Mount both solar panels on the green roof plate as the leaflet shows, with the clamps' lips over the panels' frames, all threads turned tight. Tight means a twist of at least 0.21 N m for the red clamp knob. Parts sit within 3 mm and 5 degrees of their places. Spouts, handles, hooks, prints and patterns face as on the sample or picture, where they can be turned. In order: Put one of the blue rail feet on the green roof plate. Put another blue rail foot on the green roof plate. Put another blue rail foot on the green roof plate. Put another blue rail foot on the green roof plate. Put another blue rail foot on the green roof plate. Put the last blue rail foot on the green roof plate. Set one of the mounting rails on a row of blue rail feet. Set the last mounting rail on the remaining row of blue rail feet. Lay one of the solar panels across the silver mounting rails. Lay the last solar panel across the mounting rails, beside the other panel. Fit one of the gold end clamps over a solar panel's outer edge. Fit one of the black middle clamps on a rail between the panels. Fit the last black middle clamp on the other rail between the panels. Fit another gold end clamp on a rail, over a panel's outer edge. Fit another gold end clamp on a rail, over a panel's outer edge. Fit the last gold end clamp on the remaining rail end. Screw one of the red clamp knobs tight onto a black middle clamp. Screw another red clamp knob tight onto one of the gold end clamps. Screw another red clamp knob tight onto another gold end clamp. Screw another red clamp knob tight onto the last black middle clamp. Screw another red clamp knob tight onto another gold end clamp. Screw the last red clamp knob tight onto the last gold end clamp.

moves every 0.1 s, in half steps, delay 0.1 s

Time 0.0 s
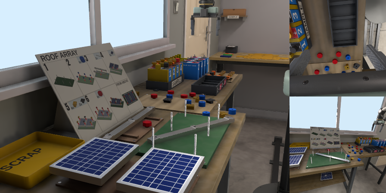C515 R572527639500600500591500460110e653441610

hold
B502500500
B508500500
B516500500
B524500500
B531500500
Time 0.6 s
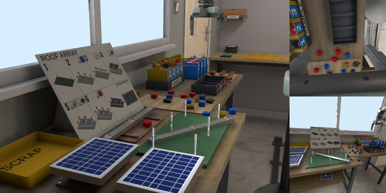C515 R569527633500600500591500460110e650441604

B538500500
B545500500
B551500500
B556500500
B561500501
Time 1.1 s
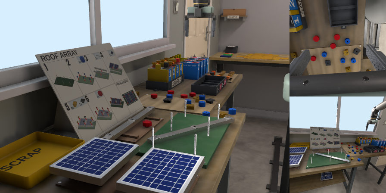C515 R559527610500600500591500460110e640441581

B564500501
B567500500
B569500500
B570500500
B570500500
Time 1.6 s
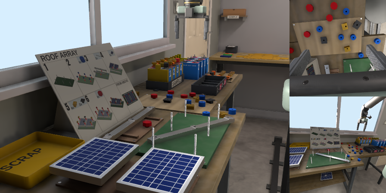C515 R544527576500600500592500460110e625441547

B570499500
B568499500
B566500501
B562500501
B558500500
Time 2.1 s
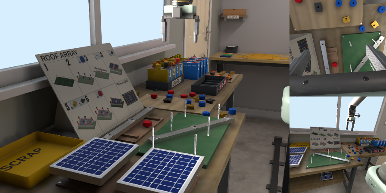C515 R529527542500600500592500460110e610441513

B553500500
B548500500
B542500500
B535500500
B528500500
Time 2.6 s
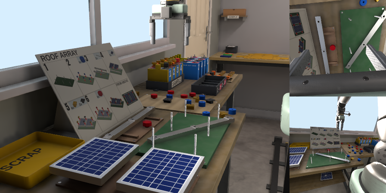C515 R519527519500600500592500460110e600441490

B520500500
B513500500
hold
hold
hold
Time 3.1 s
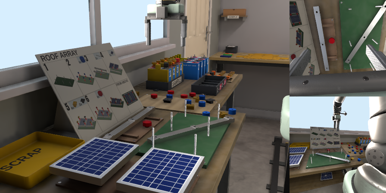C515 R516527513500600500592500460110e598441484

hold
hold
hold
R511514505500500500492
R524532510500500500469
R542558519
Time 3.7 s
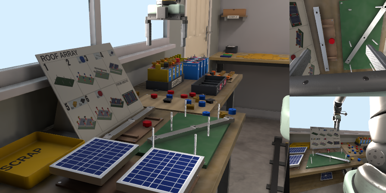C515 R518529514500600500592500460088e598440484

R558580524500500500477
R567594529
R572598530500500500491
R572600530
R572600530
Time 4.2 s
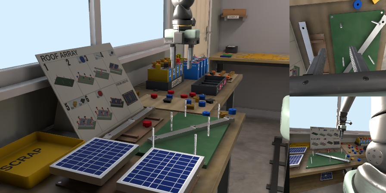C515 R535552521500600500592500460046e599441488

R572600530
R570598530
R563592528
R552582522
R533560514
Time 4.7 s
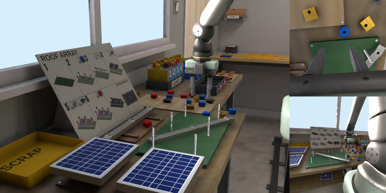C515 R553579530500600500592500460046e592446499

R515538507
R506518502
hold
hold
hold
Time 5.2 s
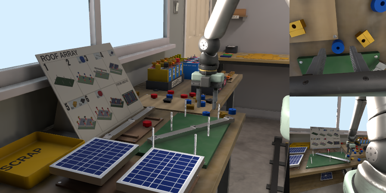C515 R556586531500600500592500460046e589448502

R498508499
R498518499
R498528499
R499530498
R501522498
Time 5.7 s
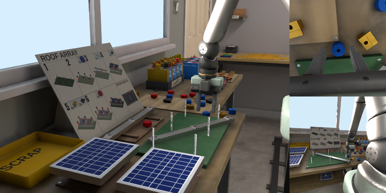C515 R556591531500600500592500460046e586451504

R500510500
R500504500
hold
hold
R502500501500500500460
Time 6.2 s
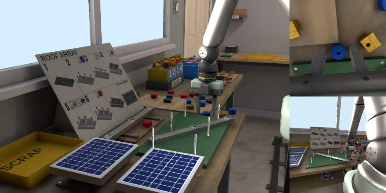C515 R556593531500600500592500460045e585452505

R502500501500500500460
R500500500500500500468
hold
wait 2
R500488500
R497474497
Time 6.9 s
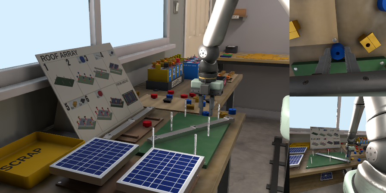C515 R556593531500600500592500460025e585452505

R487460481
R474454463
R457458437
R444466418
R436468409
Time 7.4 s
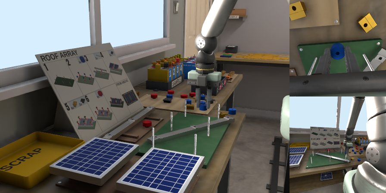C515 R549582520500600500592500460025e588446492

R436470407
R436470407
R434472407
R435474405
R437478405
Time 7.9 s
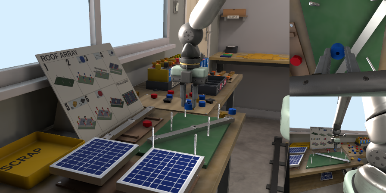C515 R532574494500600500592500460025e587445478

R435484405
R433490404
R433496404
R435500405
R441504413
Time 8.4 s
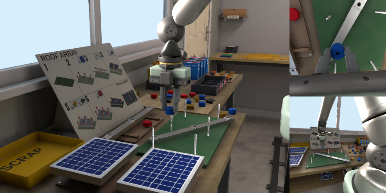C515 R514571468500600500592500460025e578450467

R449506426
R465508452
R483508474
R494506492
hold
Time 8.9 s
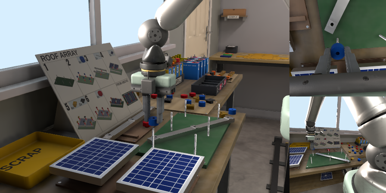C515 R505572453500600500592500460025e573455461

R500500500
hold
R500500500
R500504500
R500510500
R502518501
